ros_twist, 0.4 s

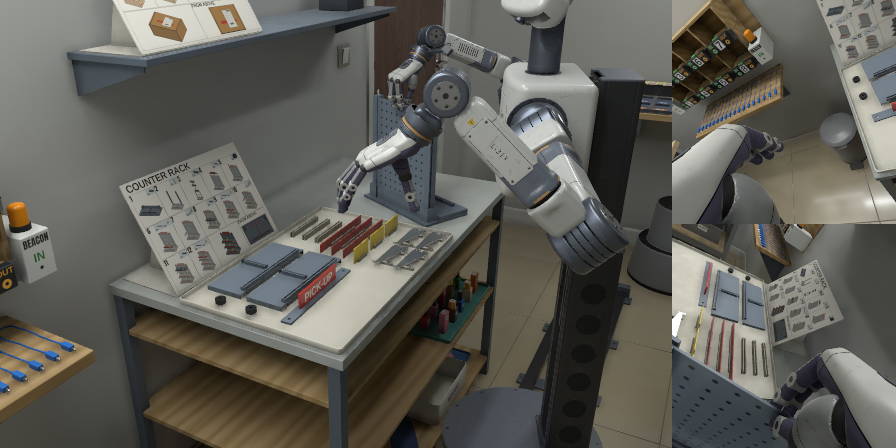R 396 -376 335, 3 5 -100, 75 66 6, 0, tips 14 41 124, 23 52 125, 6 53 124, -10 43 56, -21 39 53. L 363 533 383, 0 0 -100, -100 0 0, 96, tips 15 12 123, 21 -106 124, 4 -106 125, -13 -107 122, -28 -104 102. Base. Camera 252 1544 791, 17 -90 -40, -98 -17 -2

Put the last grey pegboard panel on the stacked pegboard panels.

right_twist: {linear: {x: 0.000, y: 0.000, z: -0.003}, angular: {x: 0.00, y: 0.00, z: 0.00}}
right_gripper: {position: 0.002}
right_thumb: {thumb_x: -0.011, thumb_y: -0.073, thumb_z: 0.031}
right_index: {index_x: 0.010, index_y: 0.047, index_z: 0.017}
right_middle: {middle_x: 0.000, middle_y: 0.035, middle_z: 0.016}
right_ring: {ring_x: 0.000, ring_y: 0.000, ring_z: 0.000}
right_little: {little_x: -0.002, little_y: 0.000, little_z: 0.001}
left_twist: {linear: {x: 0.000, y: 0.000, z: 0.000}, angular: {x: 0.00, y: 0.00, z: 0.00}}
left_gripper: {position: 0.096}
left_thumb: {thumb_x: 0.000, thumb_y: 0.000, thumb_z: 0.000}
left_index: {index_x: 0.000, index_y: 0.000, index_z: 0.000}
left_middle: {middle_x: 0.000, middle_y: 0.000, middle_z: 0.000}
left_ring: {ring_x: 0.000, ring_y: 0.000, ring_z: 0.000}
left_little: {little_x: 0.000, little_y: 0.000, little_z: 0.000}
cmd_vel: {linear: {x: 0.000, y: 0.000}, angular: {z: 0.000}}
